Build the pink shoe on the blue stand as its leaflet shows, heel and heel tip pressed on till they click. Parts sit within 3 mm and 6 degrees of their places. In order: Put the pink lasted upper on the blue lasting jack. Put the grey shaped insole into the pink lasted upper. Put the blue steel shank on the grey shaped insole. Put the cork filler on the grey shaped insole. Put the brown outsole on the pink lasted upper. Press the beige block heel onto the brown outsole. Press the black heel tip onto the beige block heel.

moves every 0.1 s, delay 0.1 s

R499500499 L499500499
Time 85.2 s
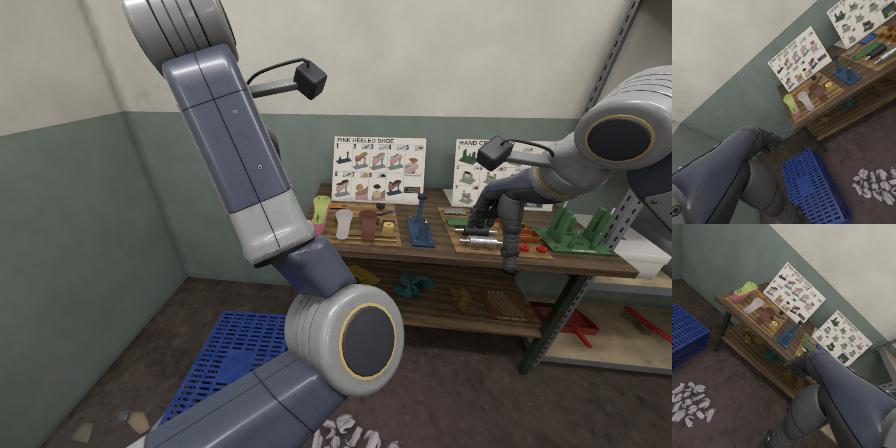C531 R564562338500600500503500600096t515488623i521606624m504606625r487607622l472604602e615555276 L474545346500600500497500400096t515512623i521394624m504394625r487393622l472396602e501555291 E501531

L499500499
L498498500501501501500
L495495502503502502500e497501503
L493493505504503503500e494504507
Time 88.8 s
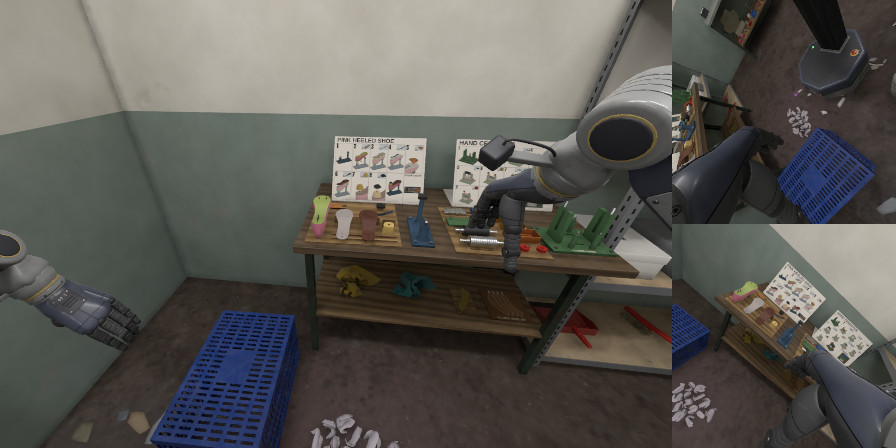C532 R564561338500600500503500600096t515488623i521606624m504606625r487607622l472604602e615556276 L375623339484594530406476523096t515512623i521394624m504394625r487393622l472396602e377577263 E501531

L486519469501496488500e494503474
L488516473502496490500e495502477
L490513478502497491500e498501479
L492510482502497493500e498501484
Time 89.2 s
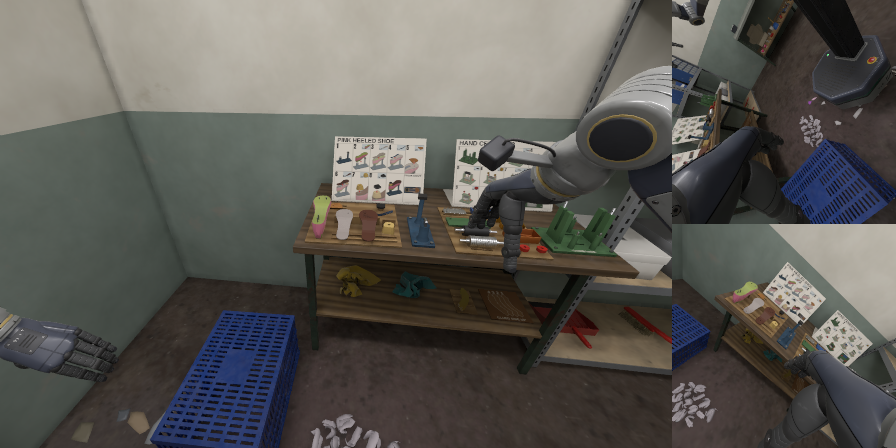C531 R564561338500600500503500600096t515488623i521606624m504606625r487607622l472604602e615556276 L370631326499595531402493517096t515512623i521394624m504394625r487393622l472396602e374578251 E501531

L494508486502497495500e498501487
L496506490501498496500e499500491
L497504495501499498500
L498502498
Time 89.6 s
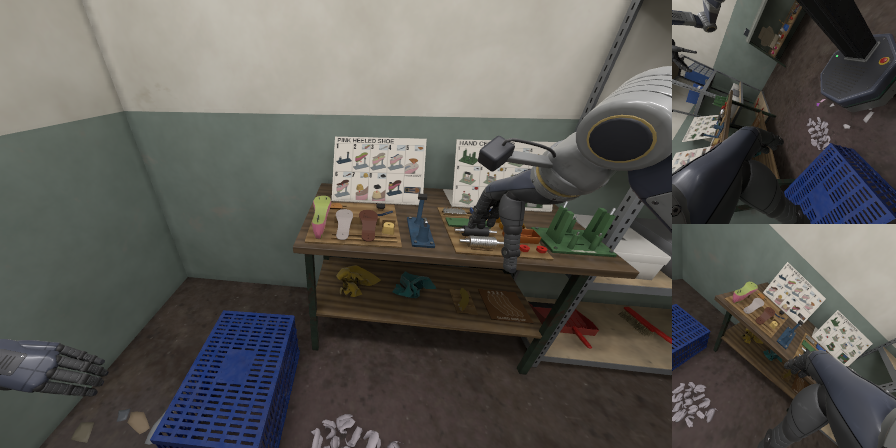C531 R564562338500600500503500600096t515488623i521606624m504606625r487607622l472604602e615556276 L368634321504594534401500514096t515512623i521394624m504394625r487393622l472396602e374579246 E501531

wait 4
L498501499
hold
hold
hold
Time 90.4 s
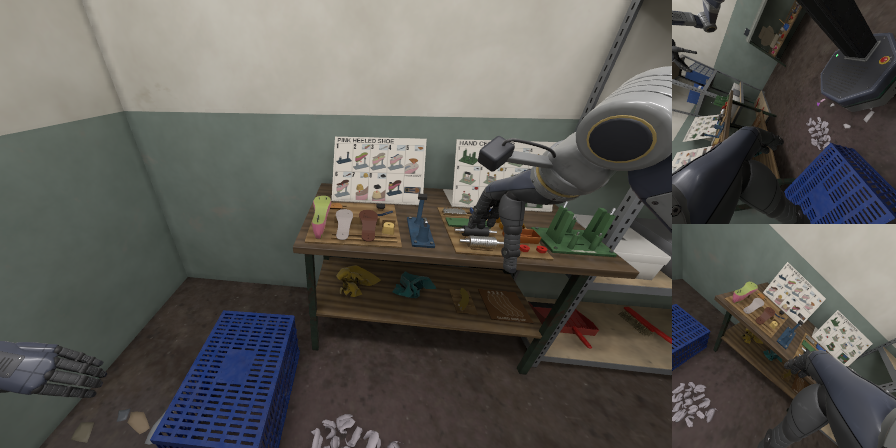C531 R564562338500600500503500600096t515488623i521606624m504606625r487607622l472604602e615556276 L368634321505594534401500514096t515512623i521394624m504394625r487393622l472396602e374579245 E501531

R497507495500498500500e505502492
R496517490500496500500e510503483
R494527484500493500500e513515480
R492535480500490500500
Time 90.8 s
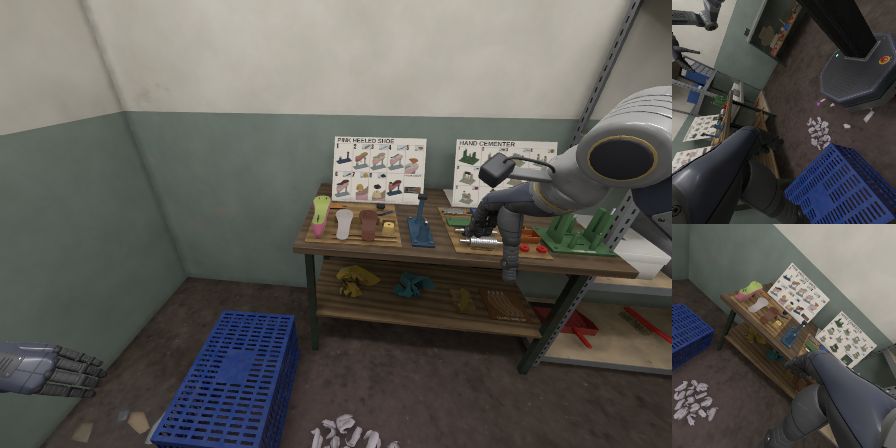C531 R564567335500600500499500600096t515488623i521606624m504606625r487607622l472604602e617556273 L368634321505594534401500514096t515512623i521394624m504394625r487393622l472396602e374579245 E501531

R490543476500485500500
R490550472500481500500
R489552471500478500500e506552468
R489552471500478500500e500554465
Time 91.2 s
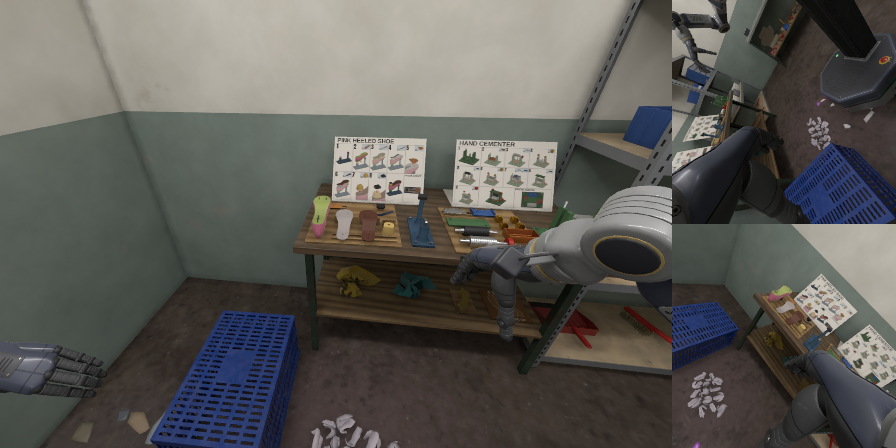C531 R560587324500600500474500596096t515488623i521606624m504606625r487607622l472604602e622573264 L368634321505594534401500514096t515512623i521394624m504394625r487393622l472396602e374579245 E501531

R489551471500479500500e493558465 L498501500
R489549472500481500500e488553463
R490543476500485500500e487540464
R492534481500489500500
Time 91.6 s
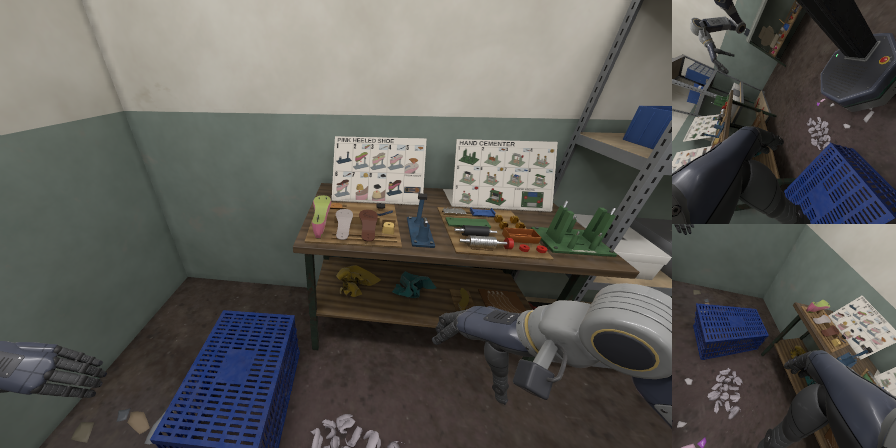C531 R555609312500600500446500584096t515488623i521606624m504606625r487607622l472604602e619597249 L367634321505594534401500514096t515512623i521394624m504394625r487393622l472396602e374579245 E501531

R495523487500493500500
R497514492
R498508495500499499500
R498504497
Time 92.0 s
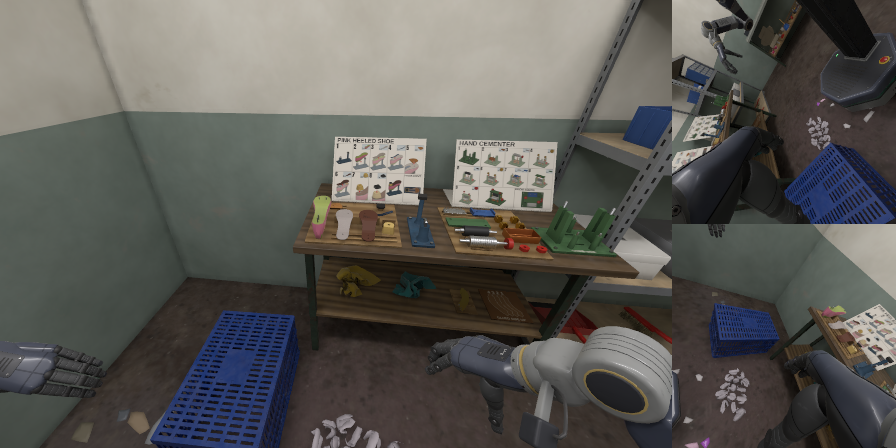C531 R553619307500600501439499579096t515488623i521606624m504606625r487607622l472604602e615606239 L367634321505594534401500514096t515512623i521394624m504394625r487393622l472396602e374579245 E501531

hold
hold
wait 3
R498500500
hold
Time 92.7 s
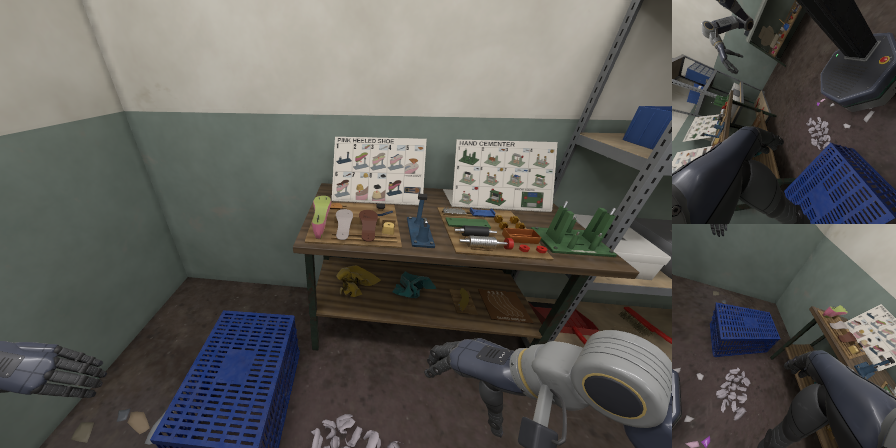C531 R553619307500600500438500579096t515488623i521606624m504606625r487607622l472604602e614607238 L367634321505594534401500514096t515512623i521394624m504394625r487393622l472396602e374579245 E501531

hold
hold
R499499499 L499499500
R499494499e500495498 L499495500e500493499
R499488500e500488498 L499489500e500487499
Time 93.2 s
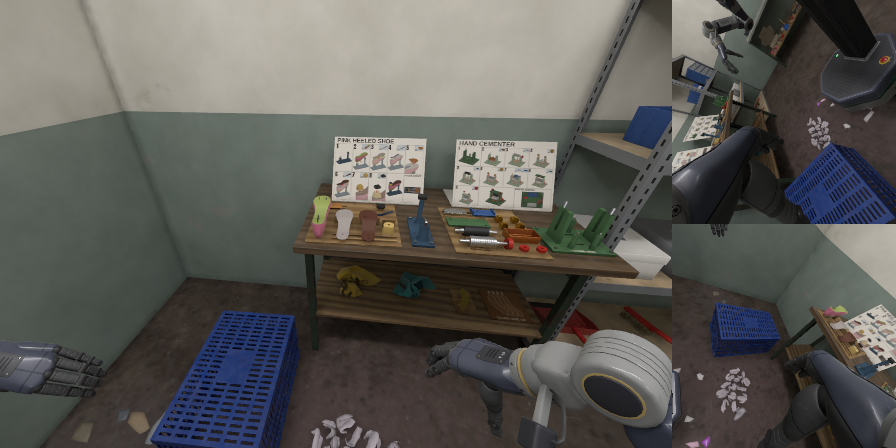C531 R553619307500600500438500579096t515488623i521606624m504606625r487607622l472604602e615607239 L367634321505594534401500514096t515512623i521394624m504394625r487393622l472396602e374579245 E501531

R498483500e500483498 L499484500e500482499
R498478500e500480499 L499479499e500480498
R499475500e501477500 L499476499e500477498
R499476499e501478499 L499477500e500477499
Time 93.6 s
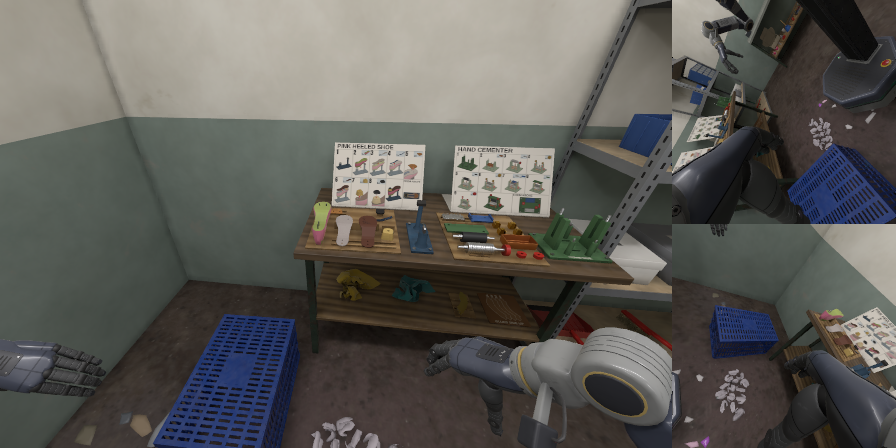C531 R553618307500600501438500579096t515488623i521606624m504606625r487607622l472604602e615607239 L367633321505594534401500514096t515512623i521394624m504394625r487393622l472396602e374580245 E501531

R499479499e500480498 L499480500e500479499
R499480500e500481498 L499481500e500480499
R499482500e499482497 L498482500e500480499
R499481500e499482497 L498482500e500480499
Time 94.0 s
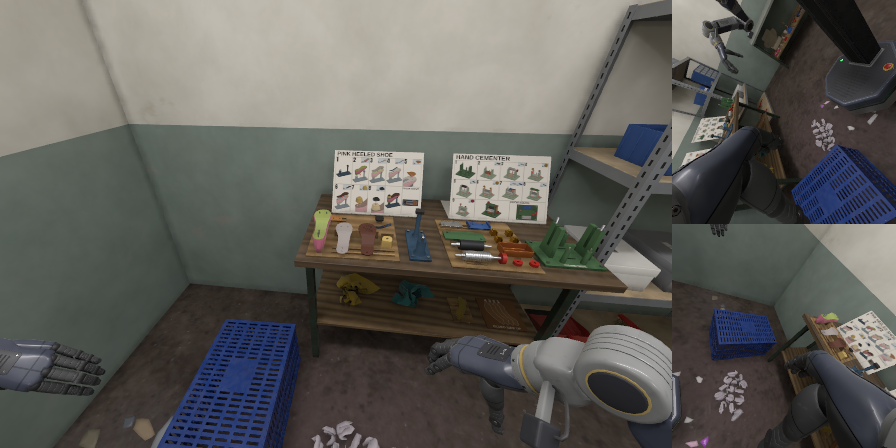C531 R553617307500600500438500579096t515488623i521606624m504606625r487607622l472604602e615605240 L368632321505594534401500514096t515512623i521394624m504394625r487393622l472396602e373578245 E501531

R499480500e499481497 L499481500e500480499
R498480499e499481497 L499481500e500480498
R498481499e499481497 L499482499e500480498
R499481500e500481497 L499482499e500479498
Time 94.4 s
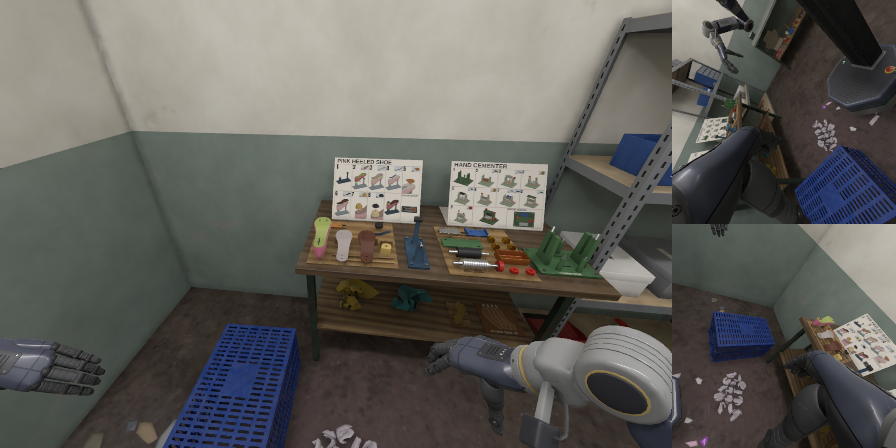C531 R553617307500600500438500579096t515488623i521606624m504606625r487607622l472604602e615607240 L367632321505594534401500514096t515512623i521394624m504394625r487393622l472396602e373580245 E501531

R499481500e500481497 L499481500e500480499
R499481500e499482497 L499482500e500481499
R499481500e499482497 L499482500e500480499
R499483500e499483496 L498484500e500480499
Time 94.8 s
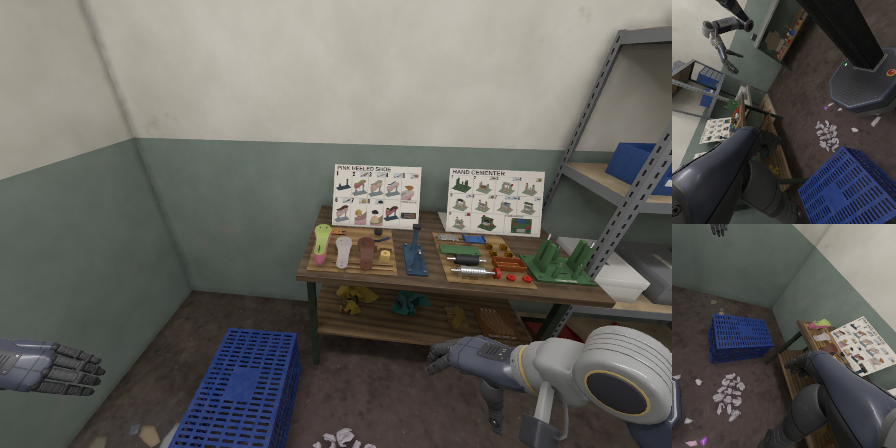C531 R553617307500600500438500579096t515488623i521606624m504606625r487607622l472604602e615607240 L368633321505594534401500514096t515512623i521394624m504394625r487393622l472396602e373580245 E501531

R498487499e497486493 L498488500e500483500
R498493499e497492494 L499494500e500490499
hold
hold
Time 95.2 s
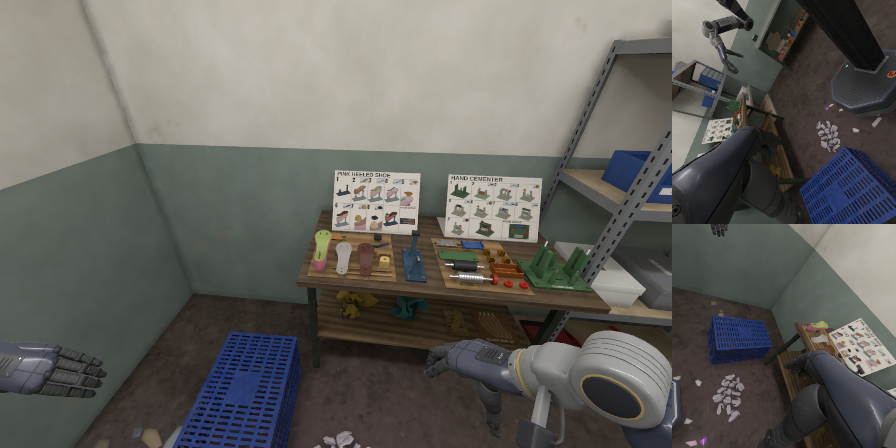C531 R553619307500600500438500579096t515488623i521606624m504606625r487607622l472604602e614607239 L367635321505594534401500514096t515512623i521394624m504394625r487393622l472396602e374579245 E501531

hold
R499500500
hold
B501499500
B504494500
